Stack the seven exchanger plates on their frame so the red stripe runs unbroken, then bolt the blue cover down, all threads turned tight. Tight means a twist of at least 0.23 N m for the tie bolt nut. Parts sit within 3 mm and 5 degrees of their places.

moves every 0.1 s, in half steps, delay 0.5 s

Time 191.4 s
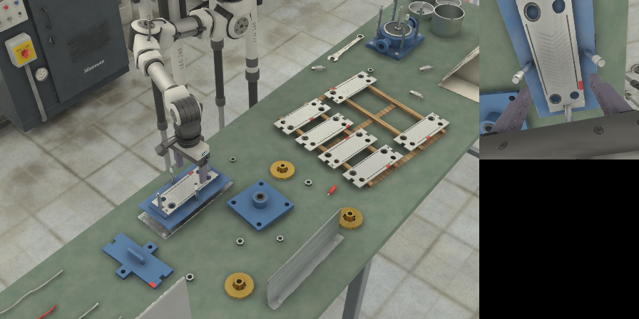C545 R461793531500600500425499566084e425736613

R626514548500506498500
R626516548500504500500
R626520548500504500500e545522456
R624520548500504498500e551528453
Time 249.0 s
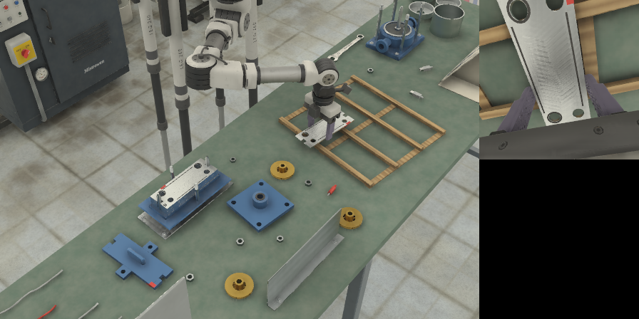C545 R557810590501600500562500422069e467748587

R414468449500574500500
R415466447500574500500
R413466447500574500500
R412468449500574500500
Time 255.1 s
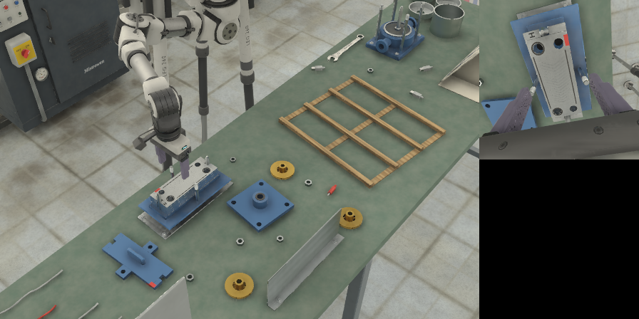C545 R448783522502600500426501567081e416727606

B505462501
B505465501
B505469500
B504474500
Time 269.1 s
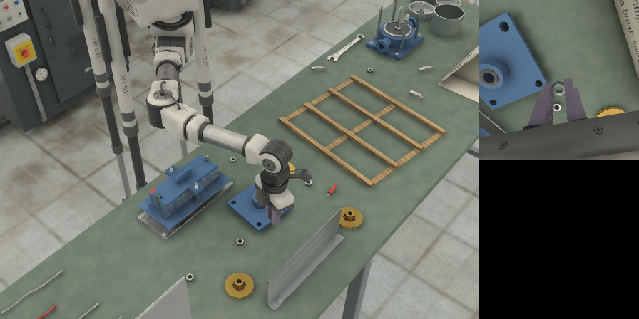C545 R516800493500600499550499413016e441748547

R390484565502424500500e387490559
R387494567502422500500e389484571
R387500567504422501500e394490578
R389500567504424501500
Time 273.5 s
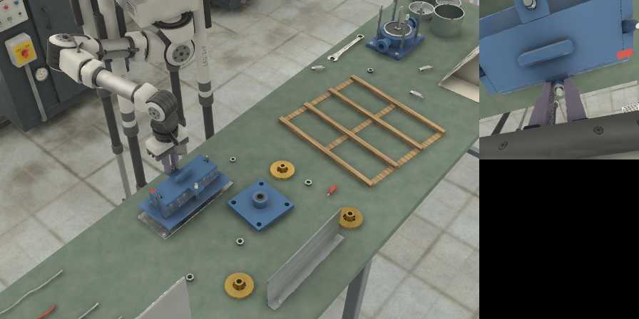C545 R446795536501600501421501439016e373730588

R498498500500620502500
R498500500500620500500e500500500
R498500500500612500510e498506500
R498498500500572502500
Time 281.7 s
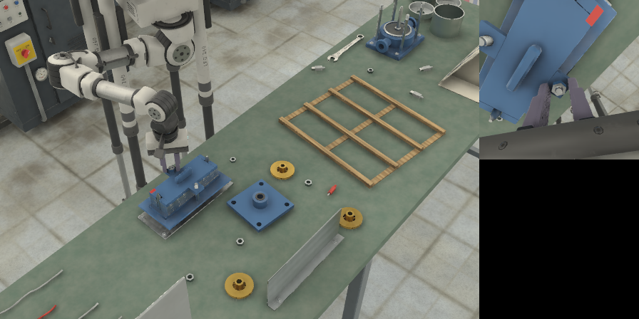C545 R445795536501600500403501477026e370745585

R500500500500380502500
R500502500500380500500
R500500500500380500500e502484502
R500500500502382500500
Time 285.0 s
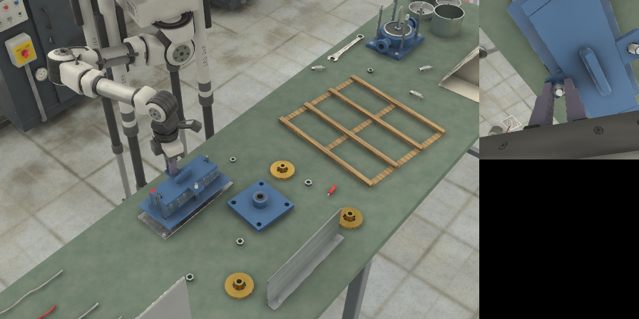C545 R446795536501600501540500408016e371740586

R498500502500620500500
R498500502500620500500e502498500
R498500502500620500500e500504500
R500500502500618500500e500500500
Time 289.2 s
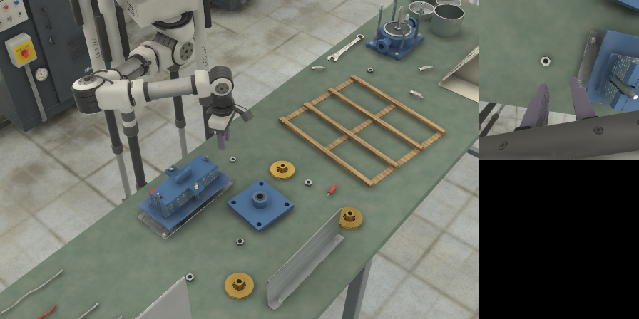C545 R483799565500600500478500403030e393749563

R500506500
hold
hold
R502514498500498500500e500516498
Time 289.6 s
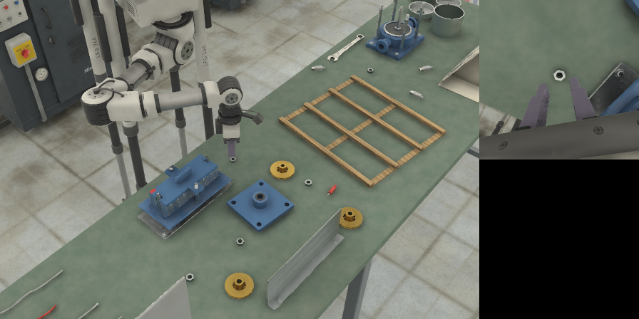C545 R487810568500600500505500400030e398756559

R503528496
R502532498
R502528498500500500470
R502518500
R500508500
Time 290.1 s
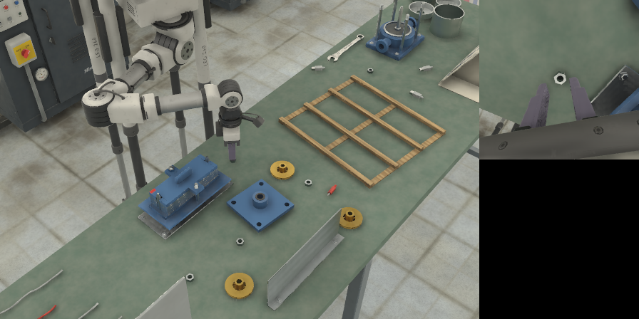C545 R487813568500600500505500400030e398757559

R500502500
hold
hold
hold
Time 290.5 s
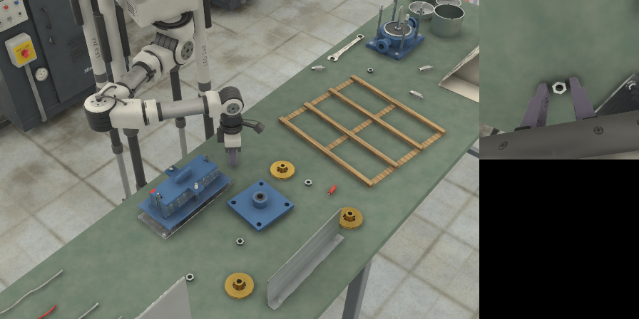C545 R488819568500600500506500400030e398761558

hold
R500484498
R500464498
R498436498
R497418493500494500500
R489416476500470500500
R480424457502444500500e482482512
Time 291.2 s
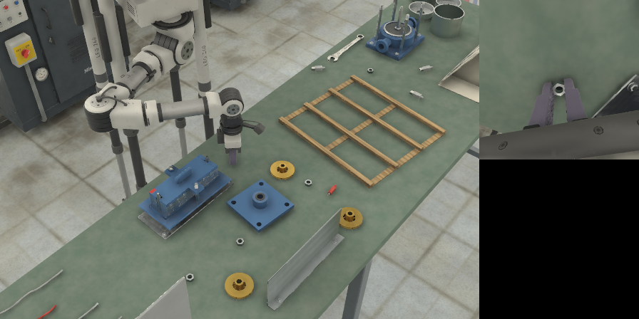C545 R488819568500600500506500400016e399761558

R472432439502422502500e477466517
R468438429500410502500e477454521
R466442424500404500500e477452523
R464448424500404500500e480454523
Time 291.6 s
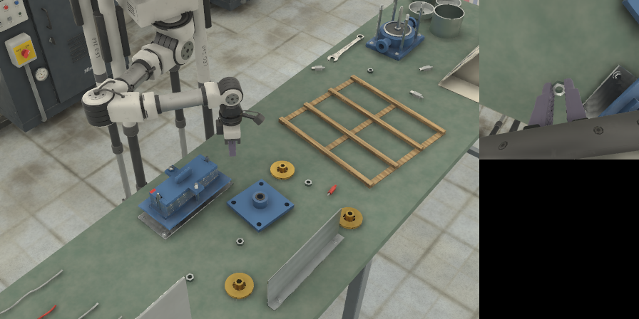C545 R488808567500600500508500400016e398755559

R464458424500402502500e485464518
R466470424500402502500e492464515
R466484424500402500500e495486507
R466494426500404500500e495494505
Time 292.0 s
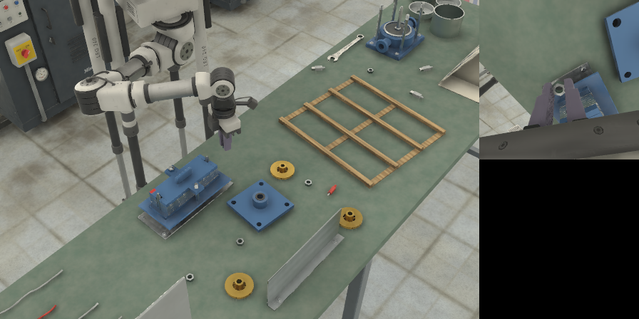C545 R482793555500600500556500417016e394748562

R468502429500404500500e498500502
R469504433500406502500e503506496
R474512444500418502500
R480524457500436500500
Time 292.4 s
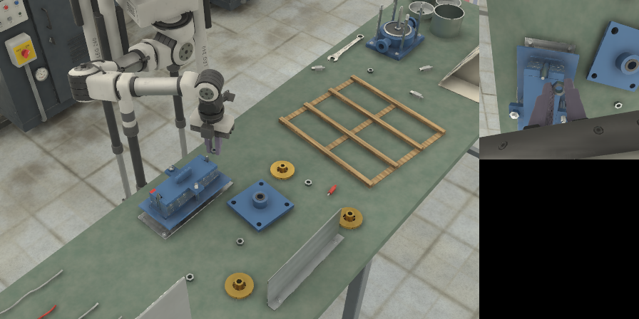C545 R475783539500600500596500473016e391740566

R488530472500464500500
R494530485
R499520494
hold
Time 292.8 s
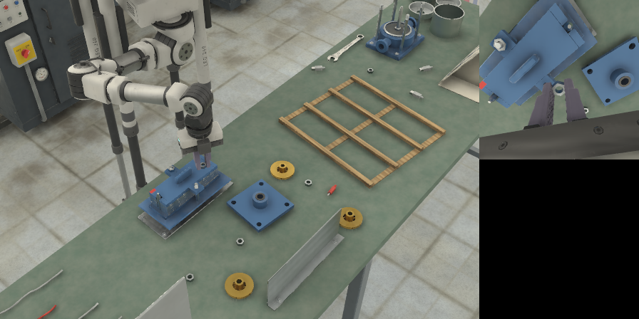C545 R468783524501600500591499541016e390740566

hold
hold
R495502503500496500500
R493506505500490500500
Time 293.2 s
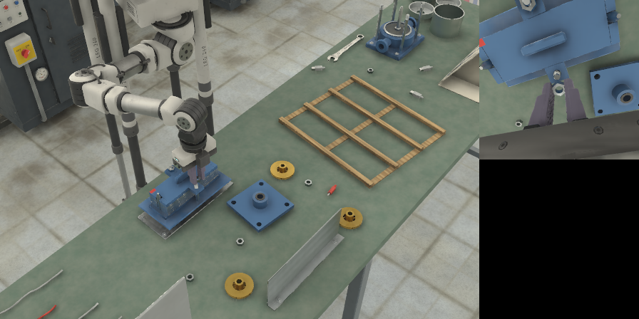C545 R465788517501600501575499566016e390745565

R493510507500488500500
R495512507500490500500
R497514504500494500500
R500514502
R500514502
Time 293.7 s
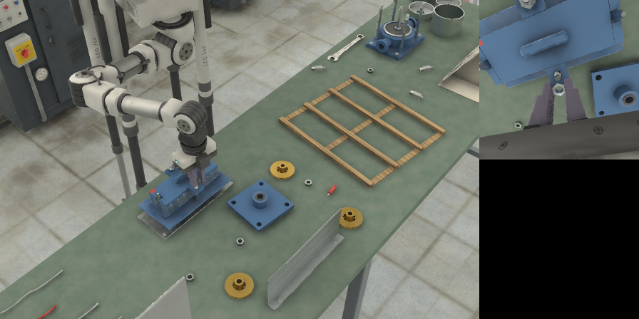C545 R465789518501600500575499567016e390745565

R500514500
R500510500
hold
hold
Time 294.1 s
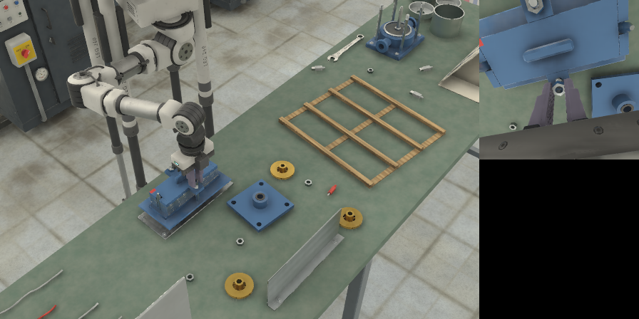C545 R464791519501600500570499571016e389747566

R500502502500548500500
R500502502500596500500
R500500502500618500500
R500500502500620500500
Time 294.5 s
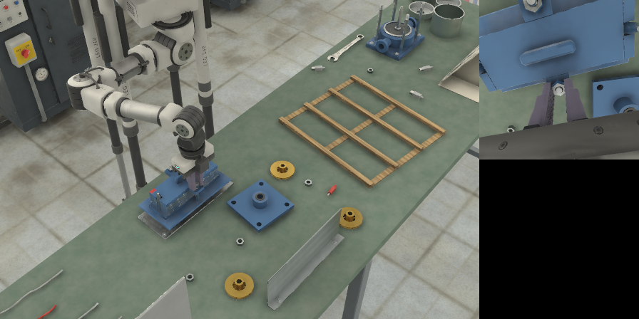C545 R464794519501600500570499572016e388748566

R500500502498622500500
R500500502498622500500
R500500502500622500500
R500500502500620500500
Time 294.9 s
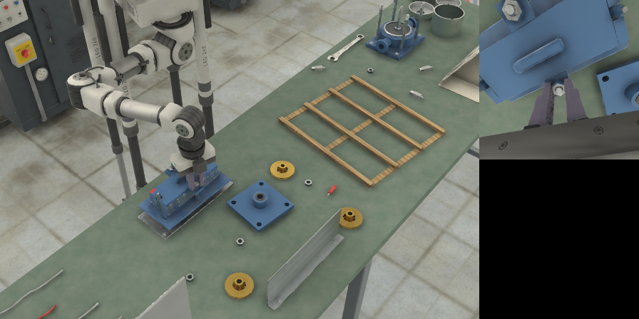C545 R464794519501600500589499545016e388747566

R500500502500620500500
R500500502500622500500
R500500502500622498500
R500500502500622500500
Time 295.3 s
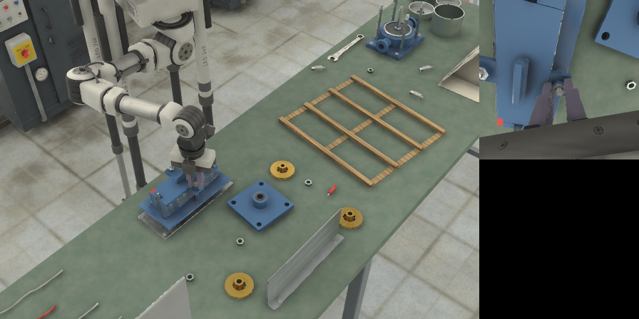C545 R464794519501600500592499461016e388743567

R500498502498622500500e505464509
R500498502498620500500
R500498502500620500500
R500498500500622500500e502494502
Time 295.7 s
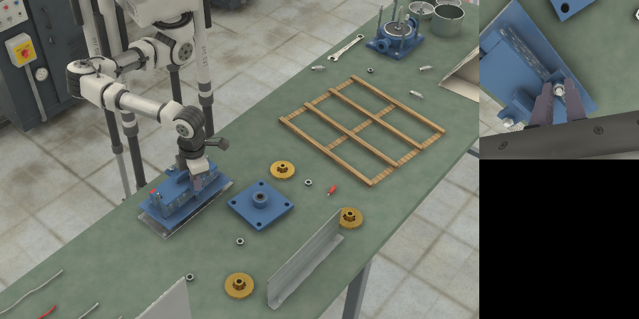C545 R464794519501600500540500408016e389738568

R500498500500622500500
R500498500500622500500e498502500
R500498500498620500500e496506499
R500498500498620500500
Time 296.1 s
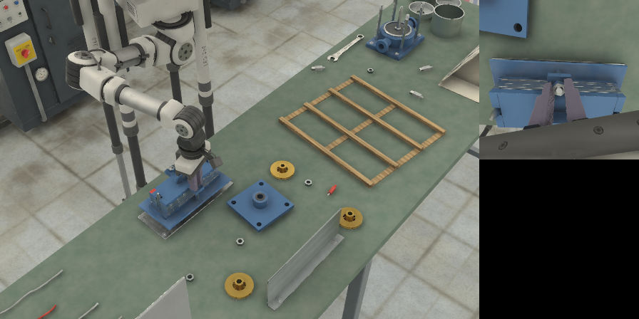C545 R464795519501600500446501416016e389732569

R500498500500620500500e498502502
R500498500500620500500
R500498500498620500500e498500502
R500500500498612500510e496508499
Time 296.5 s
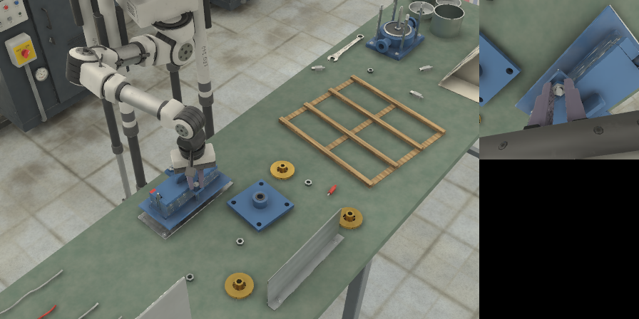C545 R464795519501600500401501488016e390730570

R500500500500572500500
R500498500500528500500
hold
hold
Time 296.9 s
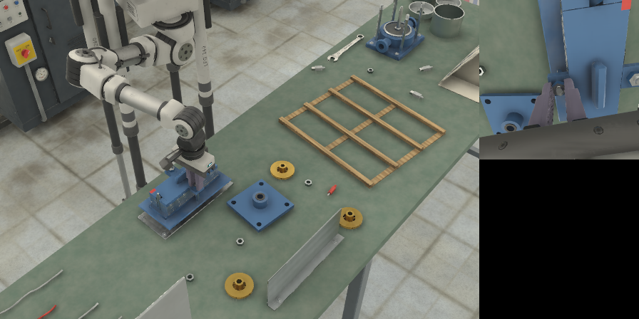C545 R464795519501600501420500560016e390731570

hold
R500502500500492500500
R500502500500452500500
R500500500500408500500
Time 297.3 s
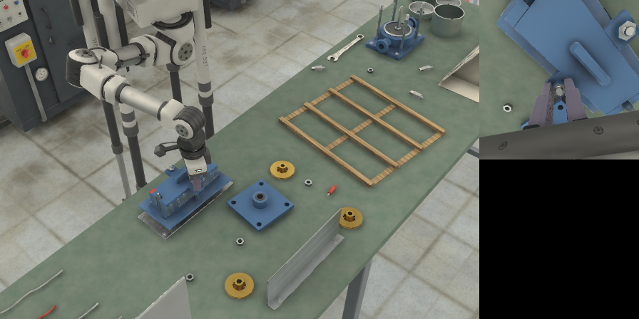C545 R464795519501600500472500596017e390731569

R500500500500386500500
R500500502500382500500e493534493
R500502500500380500500
R500500500500380500500
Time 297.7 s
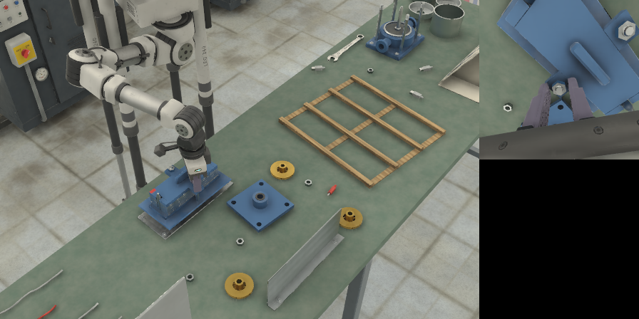C545 R464795519501600500471500596026e390731569

R500500500500380502500
R500500500500382500500
R500500500500382500500
R500502500500380500500e499526496
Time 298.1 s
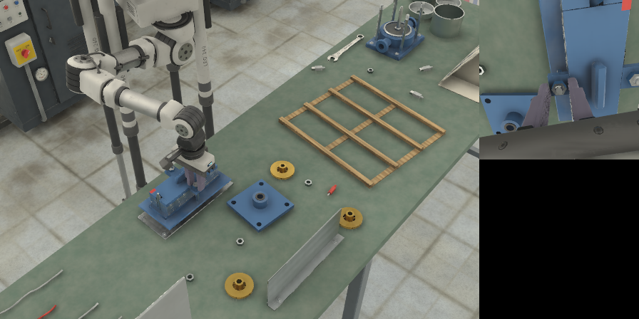C545 R464795519501600500414501550026e389737568

R502500500500380500500
R500500500500382502500
R500500500500382502500
R500500502500380500500e501522496
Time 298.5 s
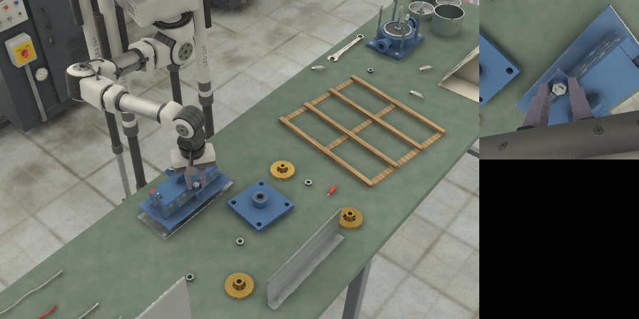C545 R464795519501600500406501466026e388742567

R500500500502380500500
R500502500500380500500
R500500500500382500500
R500500500500382500500
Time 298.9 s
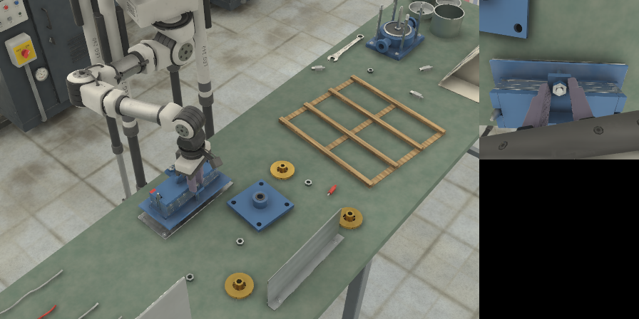C545 R464795519501600500455501411026e388746566

R500500500500380500500e500486502
R500500500500380502500
R500498500500380502500
R500502500500380500500
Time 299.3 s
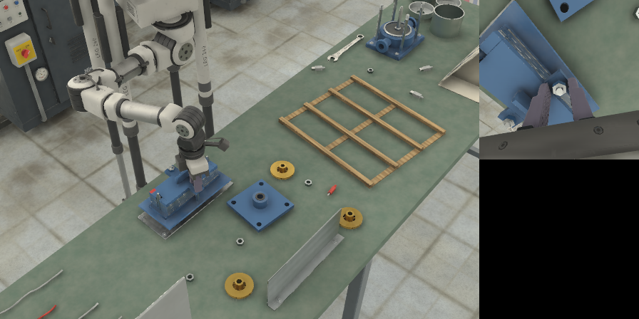C545 R464795519501600500549499413026e388750566

R500502500502382500500
R500500500500390500474
R500498500500426500500
R500500500500466500500
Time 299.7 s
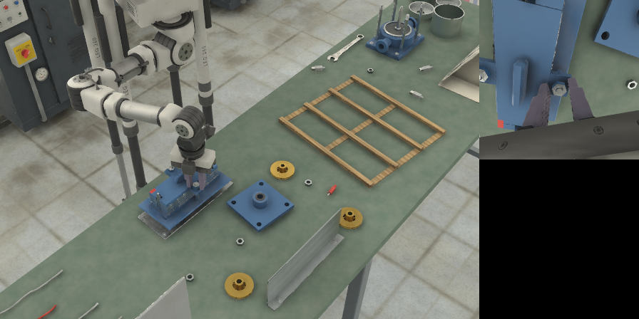C545 R464795519501600500598499480026e388749566

R500500500500490500500
hold
hold
R500500500500500500500
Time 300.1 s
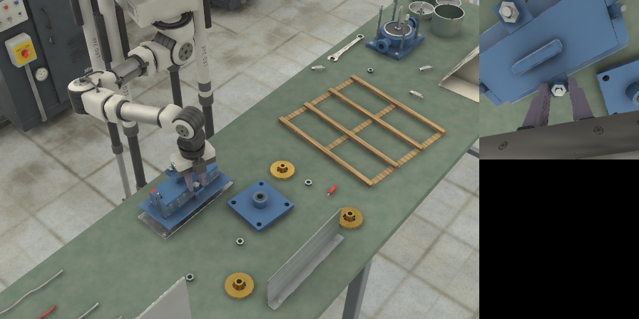C545 R464795519501600500585499553026e388752565

hold
hold
R502500500500548500500
R502500500500596500500
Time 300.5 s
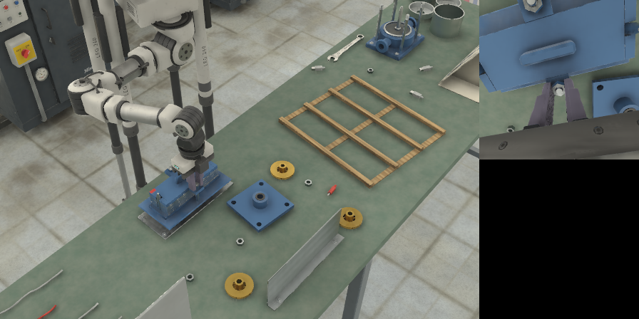C545 R464795519501600500569499572016e388752565

R500500500500618500500
R500500500500620500500
R500500500500620500500
R500500500500620500500
R500500500500620500500
R500500500500620500500
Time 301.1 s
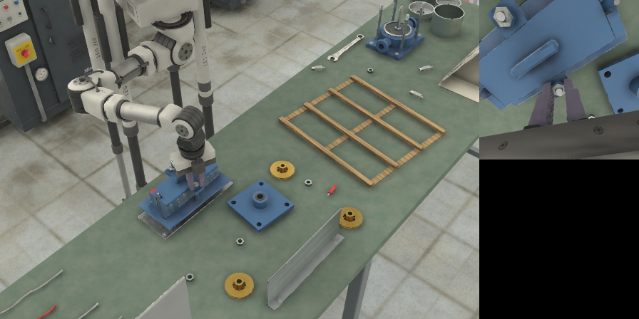C545 R464795519501600500593499536016e388751566

R500500500500620500500
R500500500500620500500
R498500500500620500500
R498500500498620500500
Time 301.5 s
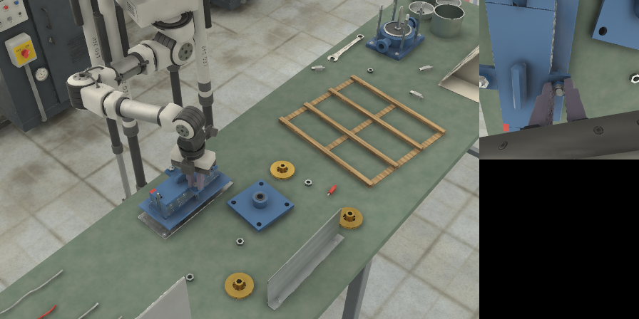C545 R464795519501600500587499451016e388748566

R498500502498620500500
R498500502500620500500
R498500502500620500500
R498500502500620500500
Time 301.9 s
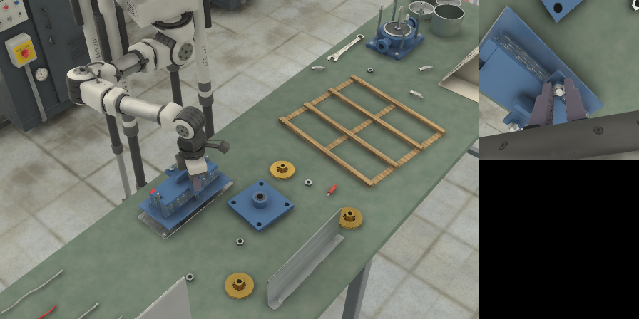C545 R464795519501600500519500402016e388744567

R498500502500620500500
R500500502500620500500
R500500502500620500500
R500500502500620500500
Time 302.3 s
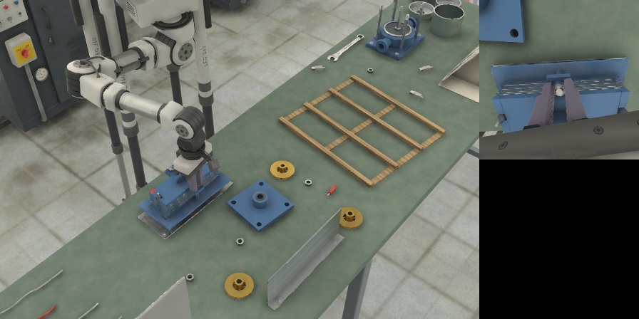C545 R464795519501600500437501422016e388739568

R500500502500620500500e498498502
R500500502498620500500
R500500502498620500500e498502502
R500500502500612500510e496510499
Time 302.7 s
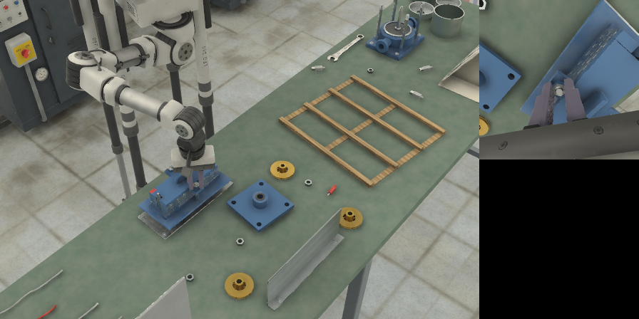C545 R464795519501600500401501488016e389733569

R500500502500572498500
hold
R500500500500504500500
hold
